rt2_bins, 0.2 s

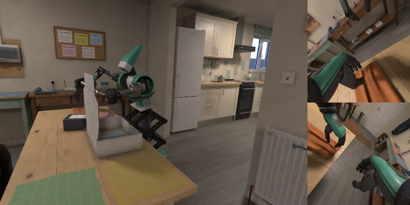R 436 -270 957, -1 0 -100, 100 0 -1, 34, tips 15 22 125, 21 71 125, 4 71 125, -12 71 122, -27 73 110. L 556 -103 868, -1 1 -100, -9 100 1, 28, tips 15 -25 124, 21 -68 126, 4 -69 125, -12 -69 122, -28 -71 109. Base. Camera 688 1524 1205, -46 -86 -21, -88 47 3

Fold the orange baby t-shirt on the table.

0 127 126 131 128 128 128 166 128 128 128 128 128 128 128 128 128 128 128 128 128 128 128 130 117 116 128 127 117 181 128 128 128 128 128 128 128 128 128 128 128 128 128 128 128 128 128 128
